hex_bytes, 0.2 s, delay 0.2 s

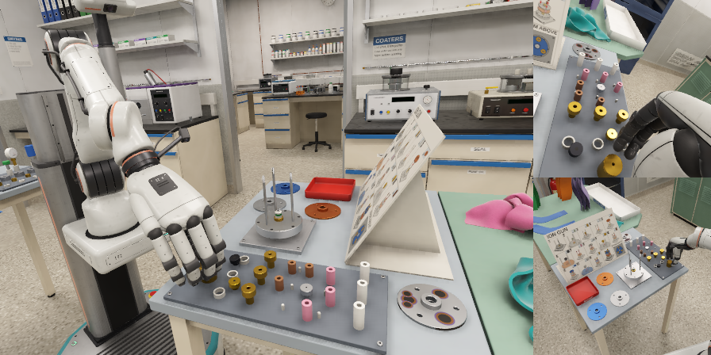R -145 325 494, 10 99 10, 67 0 -75, 39, tips 21 36 176, 30 97 178, 6 97 178, -18 98 173, -39 100 155. Base. Camera 373, -2 33 94, 100 7 0

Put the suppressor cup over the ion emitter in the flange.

8007FE806800800800B67800800800800800800800800800800800800800800800800800800
